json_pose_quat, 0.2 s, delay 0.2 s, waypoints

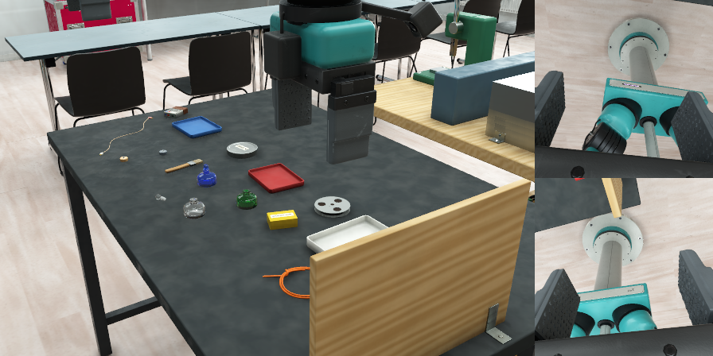R 593 -221 1204, 0 0 -100, -1 -100 0, 87. L 482 222 1272, 0 0 -100, 0 -100 0, 94. Camera 324 -645 1391, 41 81 -43, 89 -46 -3
{"right": {"position": [0.593, -0.221, 1.204], "rotation": [0.000, -1.000, 0.007, 0.000], "gripper": 0.087}, "left": {"position": [0.482, 0.222, 1.272], "rotation": [0.001, 1.000, 0.000, 0.000], "gripper": 0.094}}

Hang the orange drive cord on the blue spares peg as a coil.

{"right": {"position": [0.615, -0.148, 1.151], "rotation": [-0.001, -0.999, 0.044, 0.001], "gripper": 0.079}}
